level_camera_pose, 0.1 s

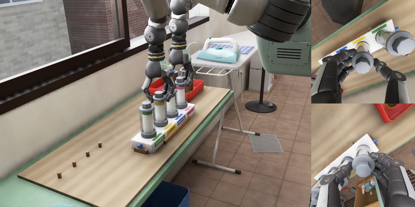R 78 438 1230, 0 100 0, 89 0 45, 47, tips 0 -32 144, 23 25 146, 0 33 147, -23 22 145. L -13 437 1075, 0 100 0, -89 0 -46, 48, tips 0 32 144, 23 -24 146, 0 -34 147, -23 -24 146. Base. Camera 1424, -2 39 92, 100 6 0
R519609558500600500589500545047t500500500i500500500m500500500r500500500 L497609519500600500411500454048t500500500i500500500m500500500r500500500 B500500500

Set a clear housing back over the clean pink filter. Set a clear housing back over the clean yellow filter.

R519610558500600499600500501033t500534486i500481495m500471492r500484495 L497609519500600500400500498033t500465485i500517495m500528492r500519494
